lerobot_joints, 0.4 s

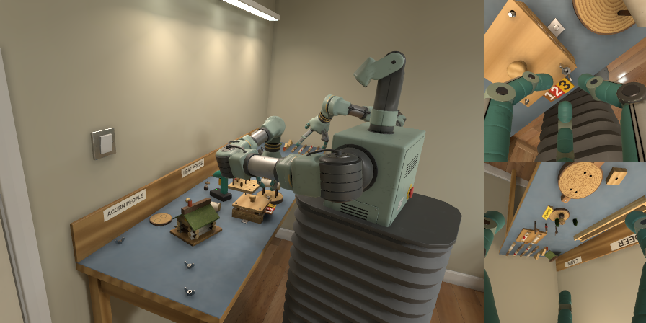R joints 107 82 -89 129 103 -114 63, 448 -469 249, 52 -33 -79, 83 38 40, 140, tips 0 -78 147, 67 39 147, -68 39 147. L joints 80 -3 -76 91 127 -131 -129, 430 -105 122, 0 -1 -100, 5 -100 1, 33, tips 0 25 147, 21 -12 146, -21 -12 147. Torso joints 388. Base. Camera -182 876 597, 58 -75 -31, -78 -62 5
{"right_j1.pos": 106.5, "right_j2.pos": 81.7, "right_j3.pos": -89.3, "right_j4.pos": 129.2, "right_j5.pos": 102.8, "right_j6.pos": -114.4, "right_j7.pos": 63.5, "right_grip.pos": 99, "right_thumb_x.pos": 0.0, "right_thumb_y.pos": -78.2, "right_thumb_z.pos": 146.5, "right_index_x.pos": 67.4, "right_index_y.pos": 38.8, "right_index_z.pos": 146.6, "right_middle_x.pos": -68.0, "right_middle_y.pos": 38.9, "right_middle_z.pos": 146.6, "left_j1.pos": 79.7, "left_j2.pos": -2.7, "left_j3.pos": -75.5, "left_j4.pos": 90.7, "left_j5.pos": 127.2, "left_j6.pos": -131.3, "left_j7.pos": -128.6, "left_grip.pos": 23, "left_thumb_x.pos": 0.0, "left_thumb_y.pos": 24.7, "left_thumb_z.pos": 147.0, "left_index_x.pos": 21.3, "left_index_y.pos": -11.9, "left_index_z.pos": 146.5, "left_middle_x.pos": -21.0, "left_middle_y.pos": -12.2, "left_middle_z.pos": 146.9, "t1.pos": 387.9, "forward.pos": 0.0, "left.pos": 0.0, "turn_left.pos": 0.0}

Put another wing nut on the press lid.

{"right_j1.pos": 106.6, "right_j2.pos": 81.7, "right_j3.pos": -89.3, "right_j4.pos": 129.2, "right_j5.pos": 103.0, "right_j6.pos": -114.6, "right_j7.pos": 63.5, "right_grip.pos": 99, "right_thumb_x.pos": 0.0, "right_thumb_y.pos": -78.0, "right_thumb_z.pos": 146.5, "right_index_x.pos": 66.9, "right_index_y.pos": 38.9, "right_index_z.pos": 146.6, "right_middle_x.pos": -67.6, "right_middle_y.pos": 38.5, "right_middle_z.pos": 147.2, "left_j1.pos": 84.4, "left_j2.pos": 8.3, "left_j3.pos": -79.0, "left_j4.pos": 102.3, "left_j5.pos": 130.4, "left_j6.pos": -125.4, "left_j7.pos": -109.8, "left_grip.pos": 23, "left_thumb_x.pos": 0.0, "left_thumb_y.pos": 24.7, "left_thumb_z.pos": 147.1, "left_index_x.pos": 21.5, "left_index_y.pos": -12.3, "left_index_z.pos": 146.6, "left_middle_x.pos": -20.9, "left_middle_y.pos": -11.5, "left_middle_z.pos": 146.8, "t1.pos": 387.0, "forward.pos": -0.1, "left.pos": 0.2, "turn_left.pos": 0.0}
